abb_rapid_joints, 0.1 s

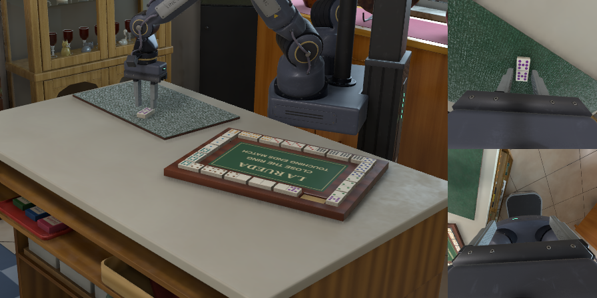R joints -52 16 -2 91 -12 89 52, 309 3 316, 0 0 -100, 0 -100 0, 110. L joints 36 28 12 96 -31 52 80, 434 422 44, 0 0 -100, 100 -5 0, 37. Torso joints 482. Base. Camera -447 2178 713, 32 -87 -38, -93 -35 3
T_ROB_R: MoveAbsJ [-52.3,15.9,-1.9,90.6,-12.1,89.3,52.2], vmax, fine, tool0;
T_ROB_R: g_MoveTo 110.0;
T_ROB_L: MoveAbsJ [35.7,28.0,12.0,95.9,-30.6,51.5,80.1], vmax, fine, tool0;
T_ROB_L: g_MoveTo 36.7;
Set_torso [482.2];
Set_base [0.0,0.0,0.0];

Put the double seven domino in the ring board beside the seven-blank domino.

T_ROB_L: MoveAbsJ [35.6,28.7,11.7,95.9,-30.9,50.9,80.3], vmax, fine, tool0;
